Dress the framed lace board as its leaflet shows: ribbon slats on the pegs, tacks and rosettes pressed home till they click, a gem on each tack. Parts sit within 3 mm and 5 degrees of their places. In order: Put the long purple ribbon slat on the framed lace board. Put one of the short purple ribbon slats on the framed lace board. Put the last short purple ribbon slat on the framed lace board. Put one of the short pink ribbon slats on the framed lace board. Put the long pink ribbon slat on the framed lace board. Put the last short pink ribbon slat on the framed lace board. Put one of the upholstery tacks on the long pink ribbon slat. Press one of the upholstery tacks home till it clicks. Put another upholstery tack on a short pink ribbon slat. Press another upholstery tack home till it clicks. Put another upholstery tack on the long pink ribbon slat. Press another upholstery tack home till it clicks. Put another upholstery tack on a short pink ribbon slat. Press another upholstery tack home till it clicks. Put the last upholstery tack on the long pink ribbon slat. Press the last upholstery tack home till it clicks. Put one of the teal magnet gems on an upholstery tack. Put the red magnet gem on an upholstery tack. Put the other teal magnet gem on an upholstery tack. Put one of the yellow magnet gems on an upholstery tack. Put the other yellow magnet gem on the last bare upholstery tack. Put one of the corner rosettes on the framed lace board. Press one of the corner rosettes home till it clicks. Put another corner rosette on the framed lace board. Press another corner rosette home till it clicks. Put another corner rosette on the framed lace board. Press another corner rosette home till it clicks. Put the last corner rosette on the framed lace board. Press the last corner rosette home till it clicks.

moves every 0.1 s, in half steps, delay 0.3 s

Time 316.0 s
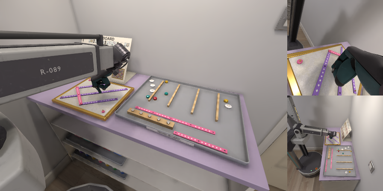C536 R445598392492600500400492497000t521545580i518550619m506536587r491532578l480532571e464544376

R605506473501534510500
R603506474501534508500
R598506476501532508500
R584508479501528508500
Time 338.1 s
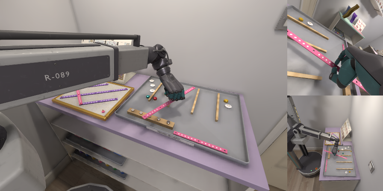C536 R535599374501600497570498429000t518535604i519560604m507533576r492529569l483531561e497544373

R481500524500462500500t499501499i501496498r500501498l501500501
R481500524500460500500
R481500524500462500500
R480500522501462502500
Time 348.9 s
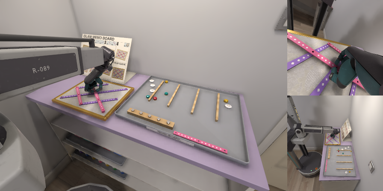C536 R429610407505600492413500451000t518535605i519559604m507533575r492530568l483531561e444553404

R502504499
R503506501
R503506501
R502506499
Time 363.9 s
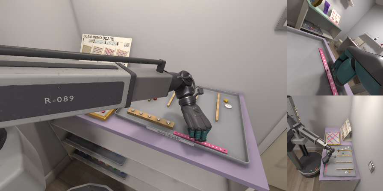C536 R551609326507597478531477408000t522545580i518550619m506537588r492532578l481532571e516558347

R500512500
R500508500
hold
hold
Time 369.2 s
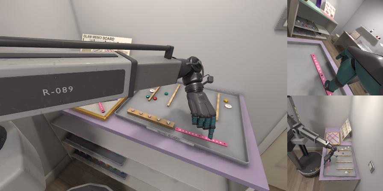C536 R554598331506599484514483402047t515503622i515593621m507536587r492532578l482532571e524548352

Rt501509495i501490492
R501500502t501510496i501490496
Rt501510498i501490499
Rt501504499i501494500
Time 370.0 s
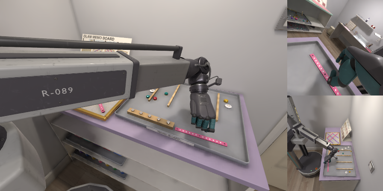C536 R555600332504599488498488401011t517526604i517569606m507536587r492532578l482532571e530548352

Rt499501499i500496498m500499497r500499497l501499498
Rt500501500i499500500m499500500r499500500l501500500
Rt500502500i500499500m500500499r500500499l501500499
R501502502502504499500i500502501m500501501r500500501l500501501
R503506503504516501500
R506512504509528501500
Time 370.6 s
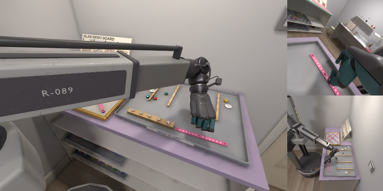C536 R555600332504599488498488401007t517528604i518565604m506536585r492531577l482532570e530548352

R508514504511534500500
R506514504511534502500
R506512504511532502500
R506514504510528503500
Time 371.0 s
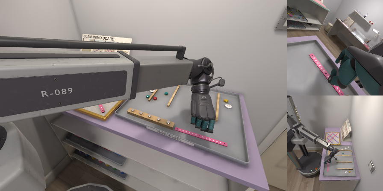C536 R556601332503600491488491401008t517529604i518567605m506537586r492531578l481532571e534549352

R504518505507522502500
R503524503504514501500
R503516501
hold
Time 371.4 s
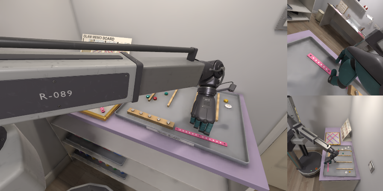C536 R557604333501600498465498406008t517529604i518567605m506537586r492531578l482533571e541549349

hold
R500500500
hold
hold
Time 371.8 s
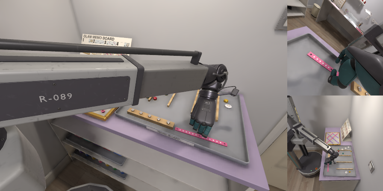C536 R557607333500600500460500409008t517529604i518567605m506537586r492531578l482533571e544552348

R501500502
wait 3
R500512500
R500524500500502500500
R502532499
R502530499
R500524500
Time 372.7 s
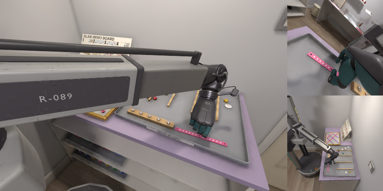C536 R557608333500600500460500408008t517529604i518567605m506537586r492531578l482533571e544552348

R500516500
R500512500
R500508500
hold
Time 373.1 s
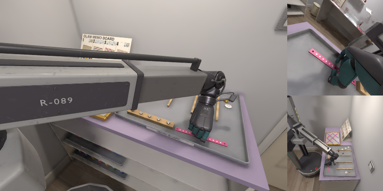C536 R557614333500600500459500409008t517529604i518567605m506537586r492531578l482533571e544558348

hold
Rt500503500i500497500
R501502502501500502500t500505501i500496500
Rt500504500
Rt500503500i500495499
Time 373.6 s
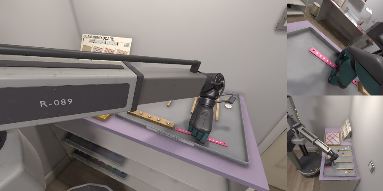C536 R557616333501600500459500409008t517529604i518566605m506537586r492531578l482533571e544559348

Ri501495499
Rt501502500i501495499
R501502502t501502500i501496499
Rt500500499i500499499r500500499l501500500
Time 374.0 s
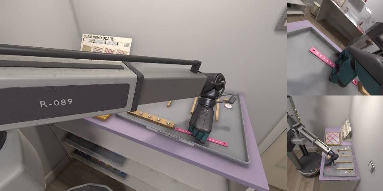C536 R557616333500600500459500409001t517533604i518562604m506537586r492531578l482533571e544559348

Rt500501498i500498498m500498496r500499496l501499497
Ri500498499
Rt500503499i500497500m500498496r500499496l502499496
Rm500498496r500499496l502499496
Rm500498496r500499496
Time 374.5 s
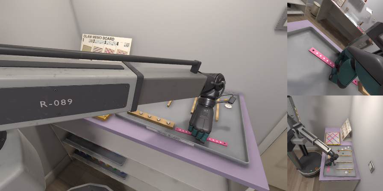C536 R557616333500600500459500409000t517534604i519559603m507536585r492531577l482532569e544559348

Rm500499496r500499496l501500497
Ri500497498m500499496r500499496l501500498
R500500500
R500496500i501497498m500500497r500500497l500500499
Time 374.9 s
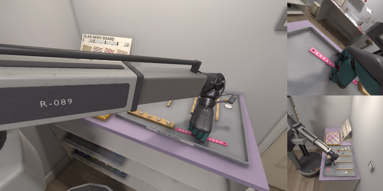C536 R557616333500600500459500409000t517534604i519559604m507533580r492530573l483531564e544559348

R500490500
R501484502
R501480502r499500498
R501476502
R500474500
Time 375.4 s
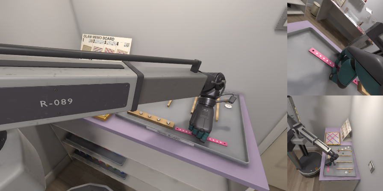C536 R557615333500600500459500409000t518535604i519559604m507533576r492529569l483531562e544558348

R500474500
R500474500
R501472502
R501478502
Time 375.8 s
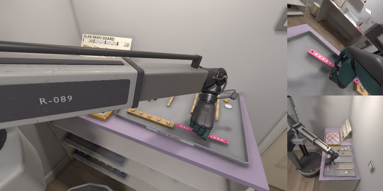C536 R557610333500600500459500409000t518535604i519559604m507533575r492529569l482531561e544554348

R501488502
hold
hold
hold
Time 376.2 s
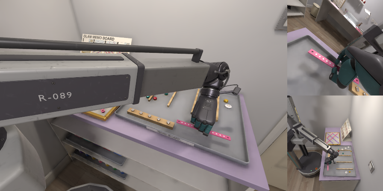C536 R557605333500600500459500409000t518535604i519559604m507533575r492529569l482531561e544549348

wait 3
R498484505500492500500
R493470511500484500500
R490476519497474499500
R487492524497466499500
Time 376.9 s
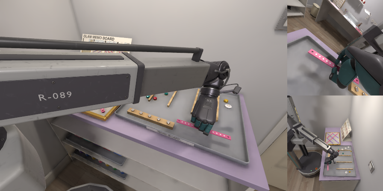C536 R557604333500600500459500409000t518535604i519559604m507533575r492529569l482531561e544549348

R487500528499462498500
R487500528500462500500
R485500529500462500500
R484502527500462500500
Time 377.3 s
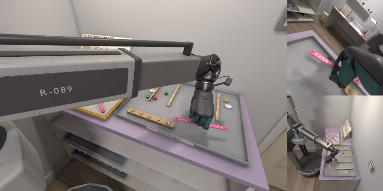C536 R555600337500600499479499402000t518535604i519559604m507533575r492529569l482531561e538545352

R485500529499462498500
R485500529499460498500
R483500529498460501500
R483500529498462501500
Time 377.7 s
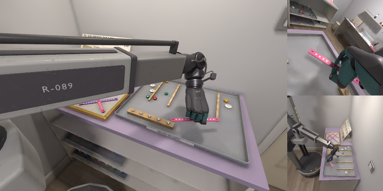C536 R552600343500600499507499400000t518535604i519559604m507533575r492529569l482531561e528545356

R483500529500462500500
R482500528500462500500
R482500528500462500500
R483500529499462498500
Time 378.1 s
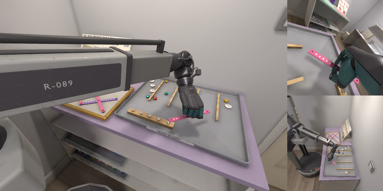C536 R548600349500600498534498406000t518535604i519559604m507533575r492529569l482531561e517545359

R483502529499460498500
R483502529500460500500
R482500528500462500500
R480500528500462500500
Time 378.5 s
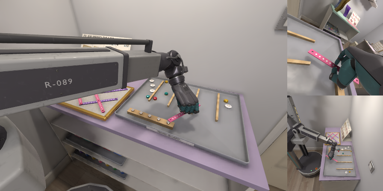C536 R544600355501600498559497419000t518535604i519559604m507533575r492529569l482531561e508545359

R480500526500462500500
R480500528500462500500
R480500528500462500500
R480500528499462503500
